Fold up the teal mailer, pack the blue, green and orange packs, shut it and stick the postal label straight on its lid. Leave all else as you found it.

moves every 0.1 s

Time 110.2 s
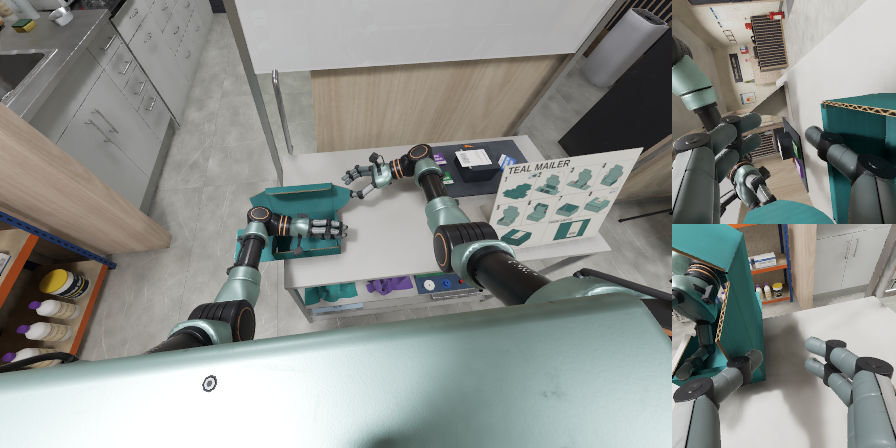C560 R513658374412547496500508600041t500470646i512529646m488528646e566610300 L507664335598519495482596519043t500530645i512470647m488470647e452623264 E493560

R497497478500492502500t500500499 Lt500529500
R494497478500494501500
R489498481499497501500
R483498484496499500500t500497500
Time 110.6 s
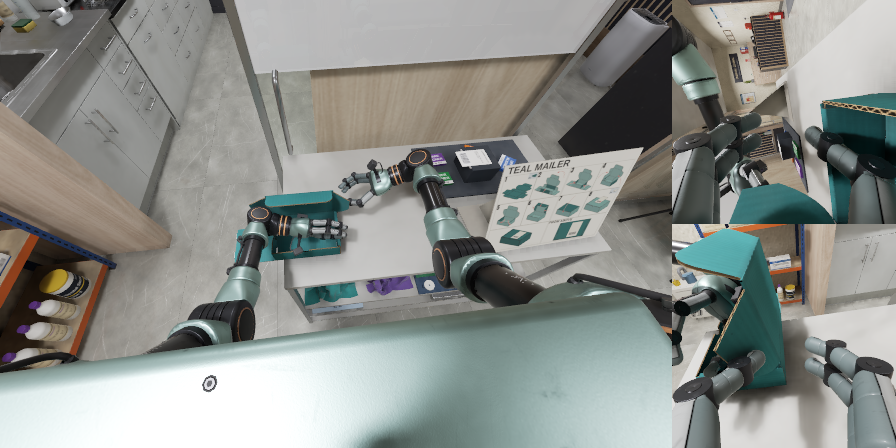C560 R510657365411545490493508599039t500473644i512529646m488528646e566615294 L506664335598520495482596519042t500529645i512470647m488470647e451623264 E493560

R480498489494500500500t500496501
R479499494494500500500
R481501497495500500500t500498501i500499500m500499500
R482501498t500502500i500495499m500495499
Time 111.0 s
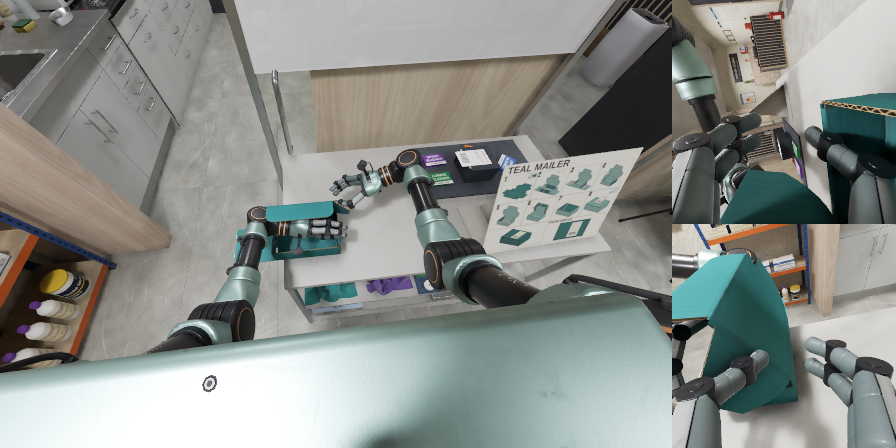C560 R503656363412545486492515599034t500478643i512528646m488528646e562616293 L506664334598520495482596519042t500529644i512470647m488470647e451623264 E493560

R483501497498500500500t500507499i500490498m500490498
R483502497498500499500t500513496i500484496m500484496 Lt500530501
R486502499t500513496i500485496m500486496
R487502501t500512496i500487497m500487497
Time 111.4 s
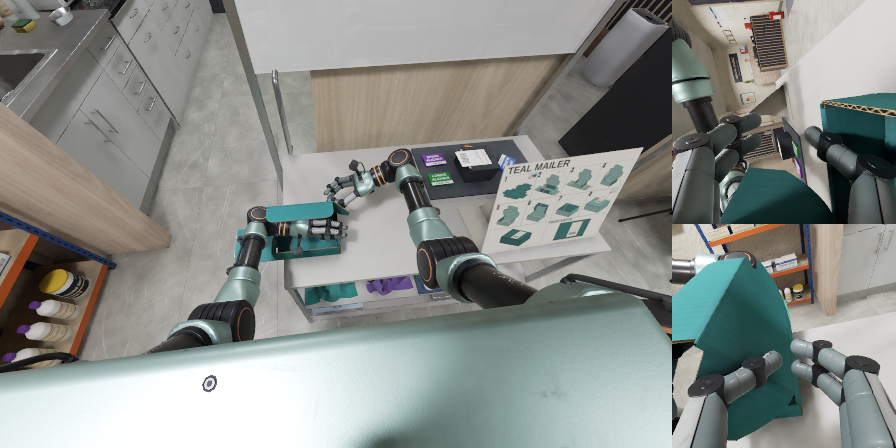C560 R498656362412545484491517598005t500491639i512513643m488513643e558615294 L506664335598520495482596519042t500529645i512470647m488470647e451623264 E493560

R487502502t500505499i500493499m500493499
R488502502t500502501
R488502502500502500500t500498503i500500502m500500502
R489502502m500500502
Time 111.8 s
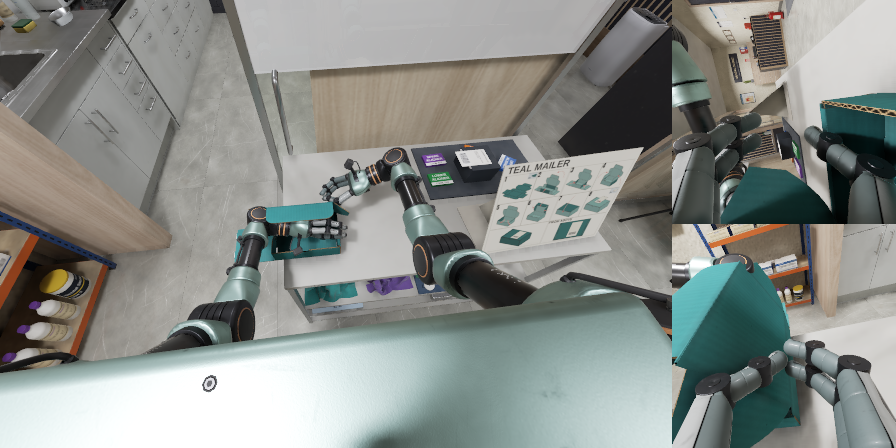C560 R495656363412545484491518598000t500494640i512508643m488508643e556614295 L506664335598520495481596519042t500529645i512470647m488470647e451623264 E493560

R490503501t500501501i500498501m500498501
R490503501t500503500i500496500m500496500
Rt500507498i500493498m500493498
Rt500512494i500489495m500489495
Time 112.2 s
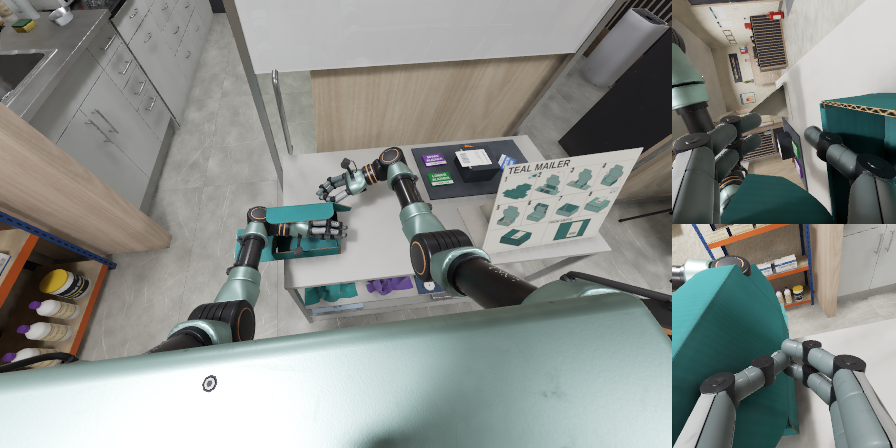C560 R493656364412545484492518598000t500497641i512505644m488505644e555613296 L506664335598520495482596519042t500529645i512470647m488470647e451623264 E493560

R497502500t500510495i500490496m500490496 Lt500531500
Rt500504499i500495499m500495499
Rt500497502i500500501m500500501
Rt500493504i500504502m500504502
Rt500495503i500502501m500503501
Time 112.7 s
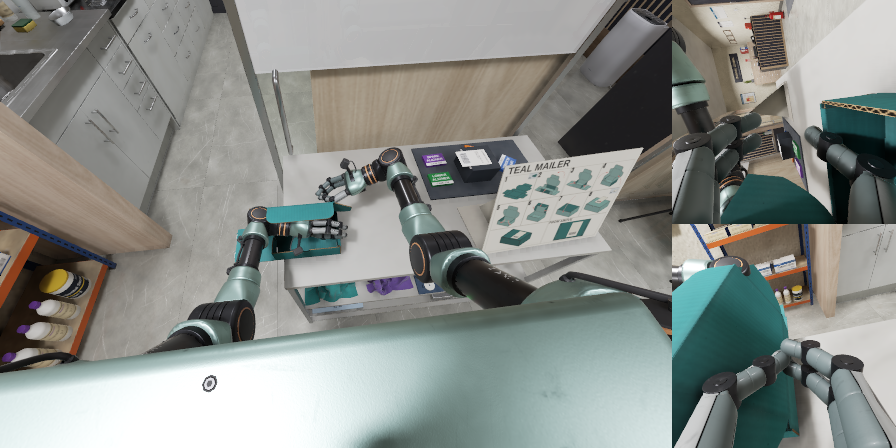C560 R492656364412545485492518598000t500496642i512506645m488506645e555613296 L507664335598519495482596519042t500529645i512470647m488470647e452623264 E493560

Rm500502501
Rt500501499i500498499m500497499
Rt500511494i500491496m500490496
R501502500t500509496i500492497m500492497
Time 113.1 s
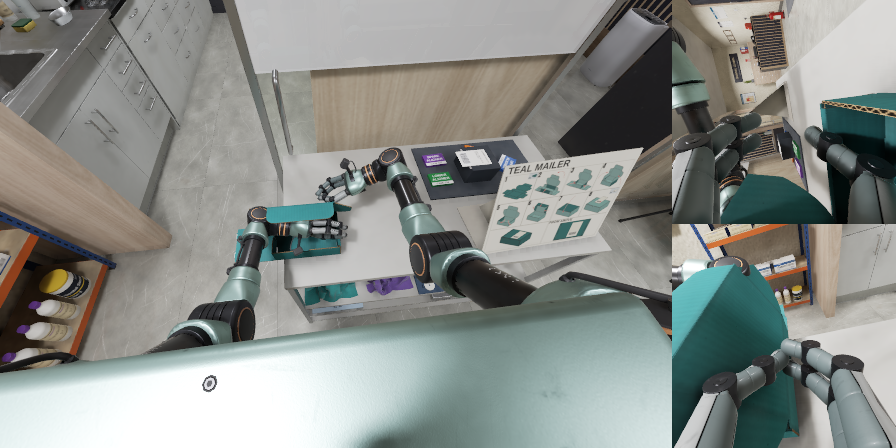C560 R492656364412545485492518598000t500497642i512505644m488504644e555613296 L507664335598519495482596519042t500529645i512470647m488470647e452623264 E493560

R503502500t500501500i500499500m500499500
R505502500t500490503i500507502m500508502
R506501499t500488503i500510502m500510502
R506501499t500484503i500511502m500511502
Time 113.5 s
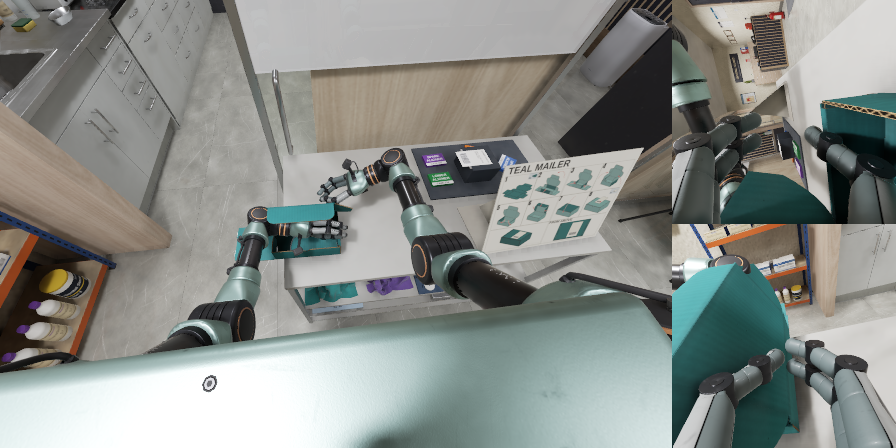C560 R494656363412545485493518598005t500490645i512511646m488512646e556613295 L507664334598519495482596519042t500529645i512470647m488470647e452623264 E493560

R506501499t500486502m500507501
R509500499t500486501i500506500m500506500
R516500499t500489500
R520501500t500490500i500505500m500505500
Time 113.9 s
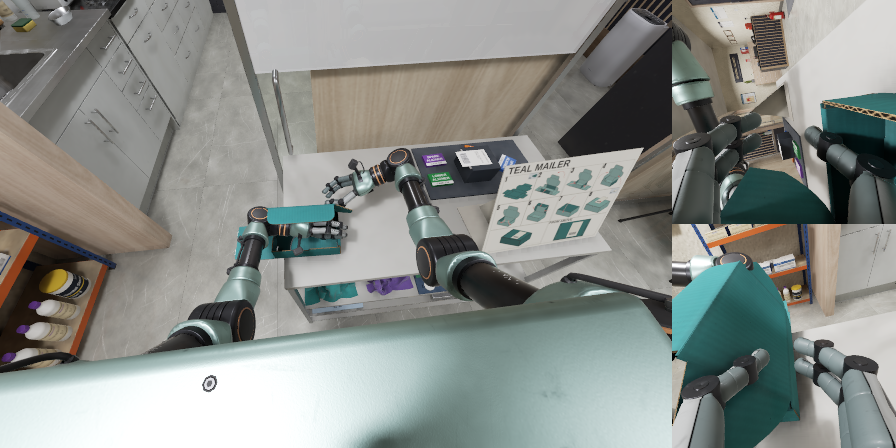C560 R498656363412545485493518598024t500477646i512518647m488518647e558614294 L507664334598519495482596519042t500529645i512470647m488470647e452623264 E493560

R521501503i500504500m500504500 Lt500531500
R522501506t500494500i500504500m500504500
R527501507
R523501506t500497500
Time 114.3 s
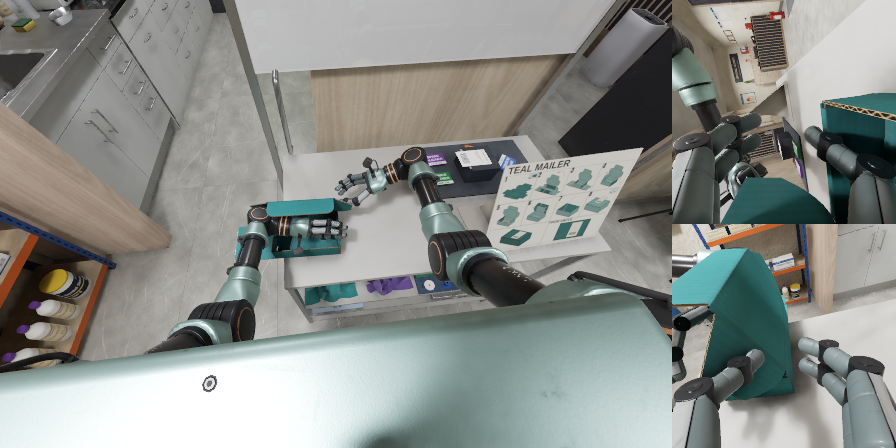C560 R510657365412545486493518598034t500471645i512522647m488523647e564613296 L507664335598519495482596519042t500529645i512470647m488470647e452623264 E493560

R511501503t500499500
Rt500501500
hold
Rt500502500
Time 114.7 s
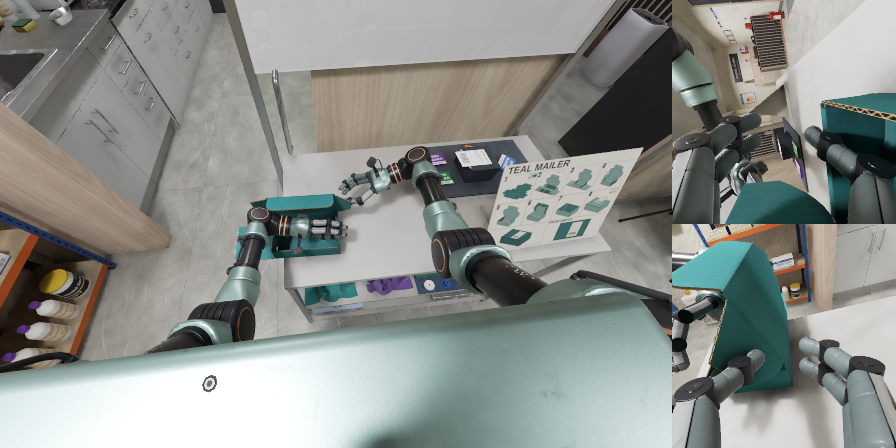C560 R511657366412545486493517598034t500472645i512523647m488523647e566612297 L507664335598519495482596519042t500529645i512470647m488470647e452623264 E493560

Rt500502500
Rt500502500
R498499500t500502501
Rt500502501
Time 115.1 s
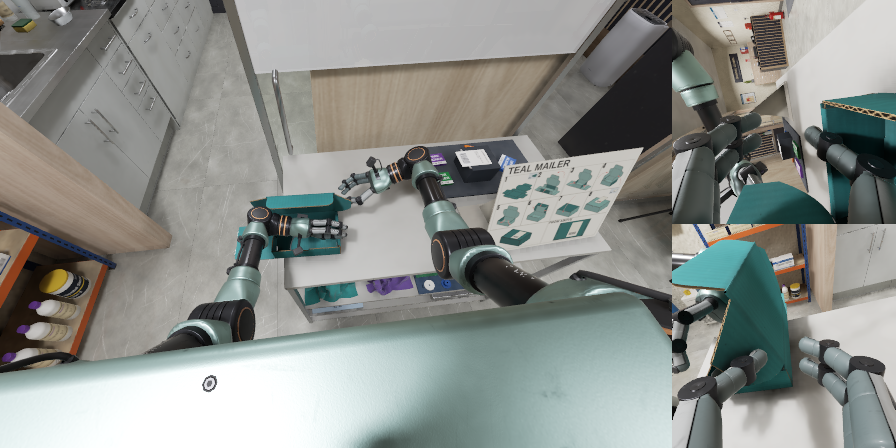C560 R511656366412545486493517598031t500475646i512523647m488523647e565612297 L506664335598519495482596519042t500529645i512470647m488470647e451623264 E493560

R499500499
Rt500501500
Rt500501500
R500501501501500500500t500498500i500502500m500502500
R501504502507500501500
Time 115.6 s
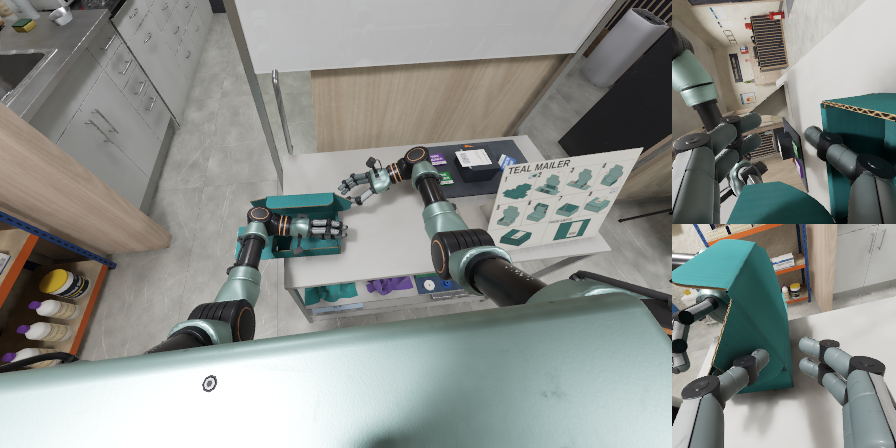C560 R511657366412545486493517598030t500476646i512523647m488523647e565613297 L507664335598519495482596519042t500529645i512470647m488470647e452623264 E493560

R503508503513500501500
R503510503516499501500t500498499
R503510503516499501500t500497499i500502500m500502500
R503509503516500502500
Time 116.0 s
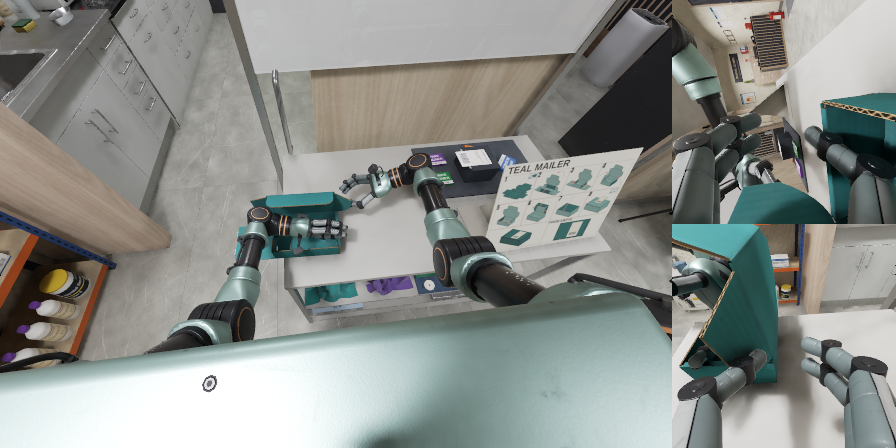C560 R512660367411545493492498600034t500474645i512525647m488525647e567615294 L506664335598519495482596519042t500529645i512470647m488470647e451623264 E493560

R502509501516500502500i500501500m500501500
R500507493516500501500
R497505484514500501500t500498500i500501500m500501500 Lt500531499
R495504479512500501500t500497501
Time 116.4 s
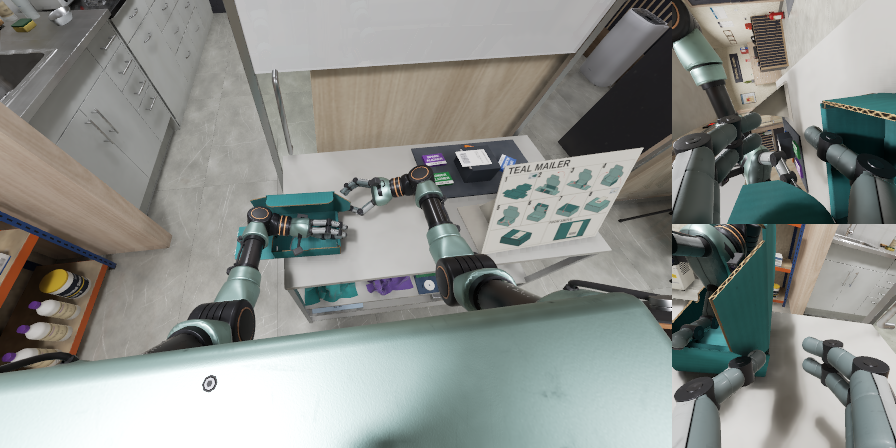C560 R513663366410544504492475596036t500473645i512526647m488526647e569621284 L506664334598519495482596519042t500529645i512470647m488470647e452623264 E493560

R492503479510500501500
R487503483504500501500
R484503488497500500500t500494502
R488502494496500500500 Lt500531500
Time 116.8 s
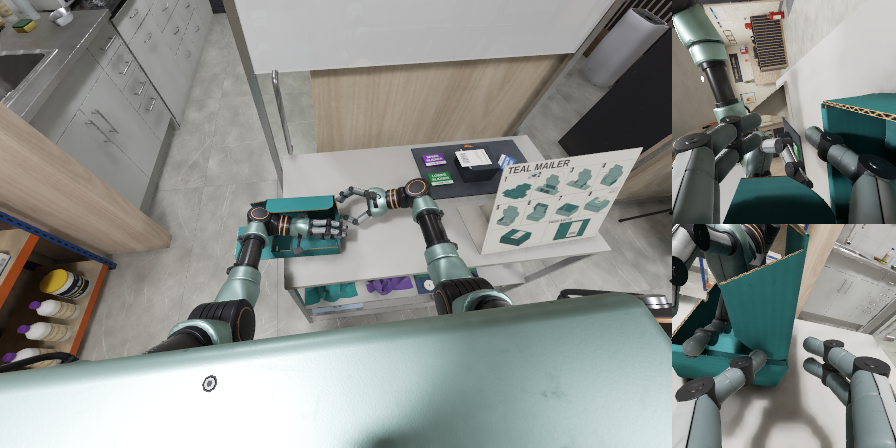C560 R508664358410542508492466594037t500473645i512527647m488527647e567625276 L506664335598520495482596519042t500530644i512470647m488470647e451623264 E493560

hold
Rt500500499
Rt500502499
R502500501
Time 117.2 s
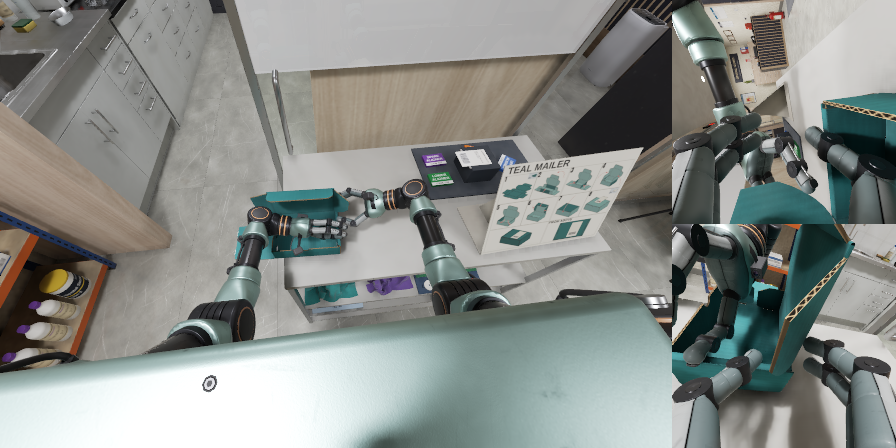C560 R507665357410542507492467594040t500470645i512527647m488527647e566625275 L507664335598519495482596519042t500530644i512470647m488470647e451623264 E493560

R517498507t500502500
R530497514499500500500
R526495517492500499500 Lt500531501
R513494515486500499500
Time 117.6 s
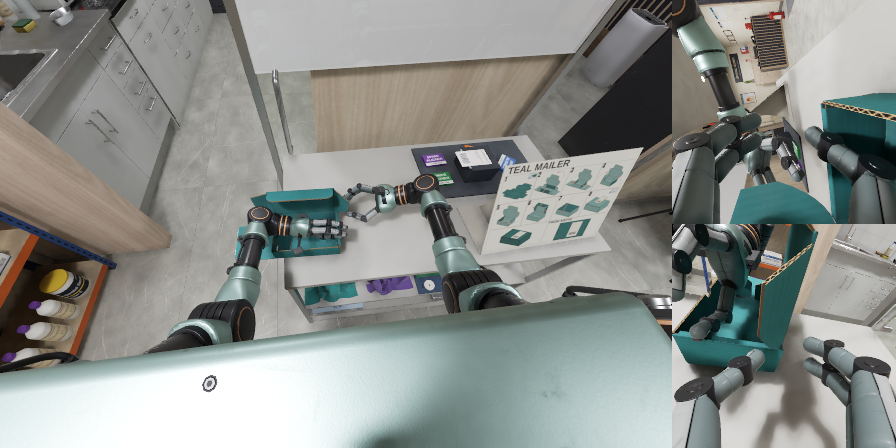C560 R516663362410543505492472596038t500472645i512527647m488527647e571622281 L506664335598519495482596519042t500530644i512470647m488470647e451623264 E493560

R502491514483500499500
R496490511485500499500t500499500i500501500m500501500
R489489501
R484492489501500499500
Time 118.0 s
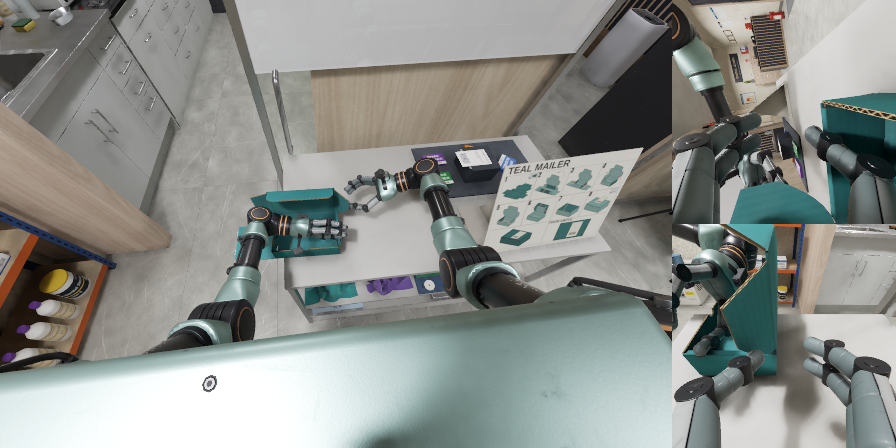C560 R516660365410544497492490599039t500472645i512527647m488527647e570618289 L507664335598519495482596519042t500529645i512470647m488470647e452623264 E493560

R483496483505500500500 Lt500531500
R483500483505500500500
R481501488500500500500
R480500494495500500500
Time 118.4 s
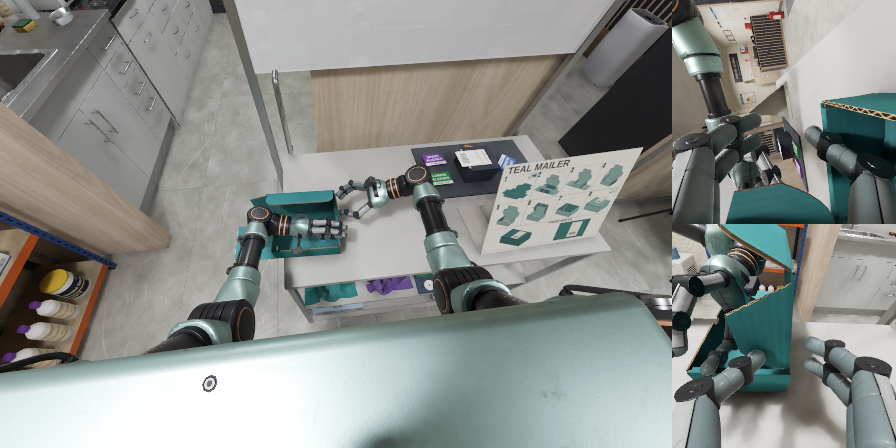C560 R508659359411545499492486599038t500473645i512528647m488528647e566623281 L506664335598520495482596519042t500529645i512470647m488470647e451623264 E493560

R486499498495500500500t500497501
hold
hold
hold
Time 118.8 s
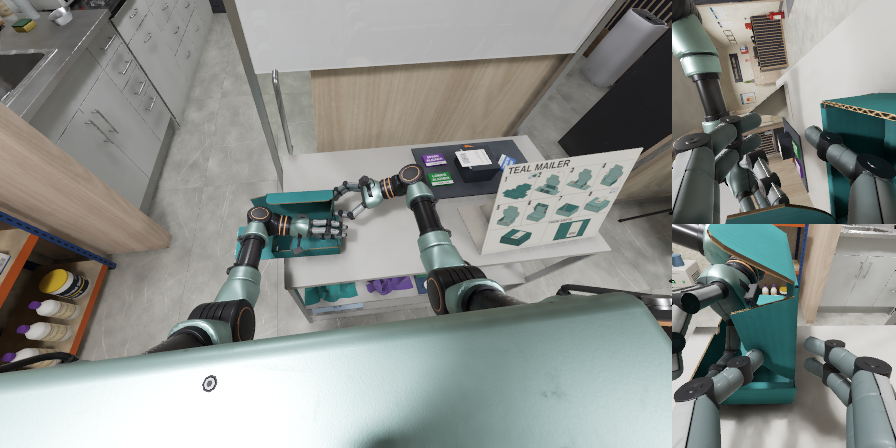C560 R504658358411545497492490599040t500471646i512528647m488528647e564623281 L506664335598519495482596519042t500529645i512470647m488470647e451623264 E493560

R494500503496503500500t500502500i500498500m500498500
R490499505491505499500t500507498i500495499m500494499
R487498506490506499500t500515496i500489497m500489497
R487498507490506499500t500517495i500487497m500487497
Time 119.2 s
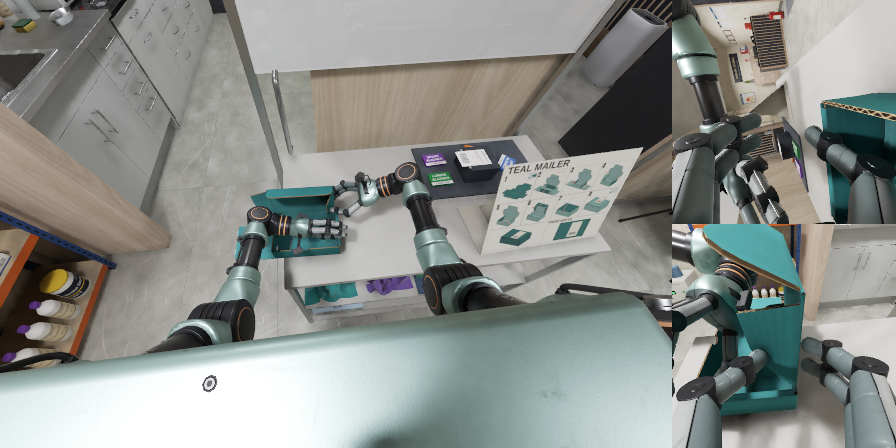C560 R502658359411545497496498600033t500474645i512525646m488525646e561622283 L506664335598520495482596519042t500529645i512470647m488470647e451623264 E493560

R489499509488506498500t500519493i500485495m500485495
R489499512486507497500i500489497
R490500513486507497500t500511495i500492497m500490496
R490500513486507497500t500509498i500494499m500490498 Lt500530499
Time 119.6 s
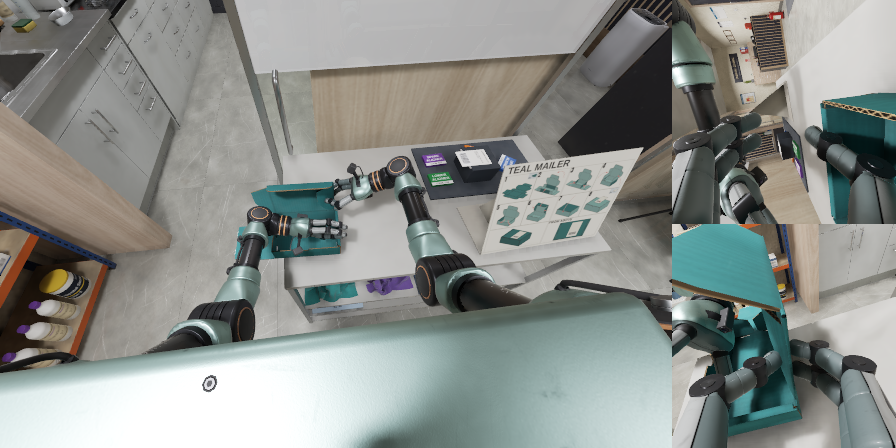C560 R497658364412548497507519598004t500491640i512510642m488512642e558619287 L506664335598520495482596519042t500529645i512470647m488470647e451623264 E493560

R492500513486506496500t500503501i500498501m500495500
R493502512487505495500t500505499i500497500m500493499
R493503511487505495500t500507497i500495499m500490497
R493503510488505496500i500494498
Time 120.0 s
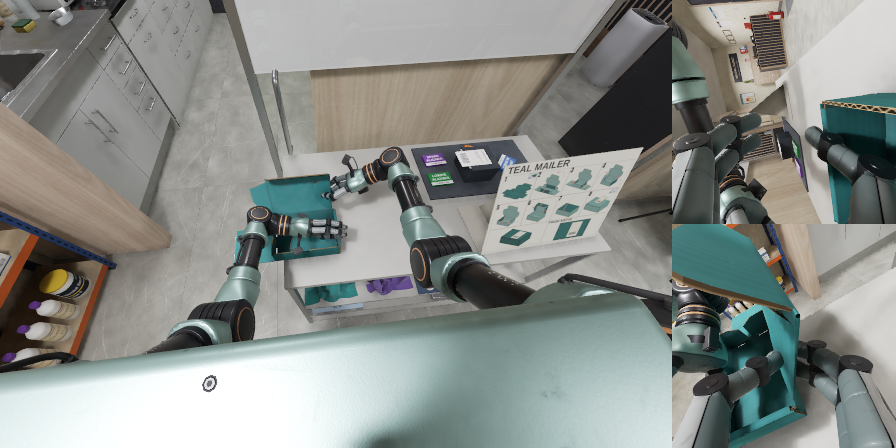C560 R494659368415553494517538591002t500492641i512510643m488512644e555614295 L506664335598520495481596520042t500530644i512470647m488470647e451623264 E493560

R495502507492503497500t500508497i500493498m500489496 Lt500530500
Rt500507498i500494498m500490497
R498500501500500500500t500506499i500495499m500491498
Rt500508497i500494498m500490496
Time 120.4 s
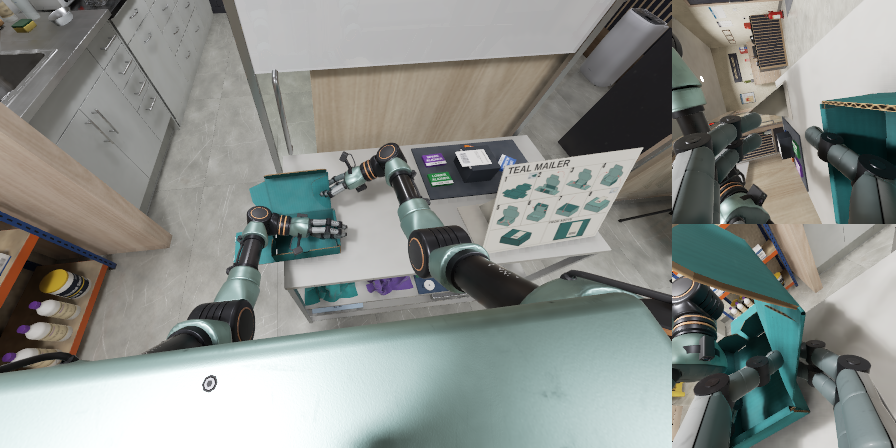C560 R494659370416554492520544588002t500492642i512509644m488511645e554611298 L506664335598520496481596520042t500530644i512470647m488470647e451623264 E493560

R497500501t500512494i500490496m500486494
R497500501t500513493 Lt500530501
Rt500515493i500488495m500484493
Rt500513494i500489495
R500499499503499501500t500512495i500490496m500486494
R502498496507498502500t500508497i500493497m500489496
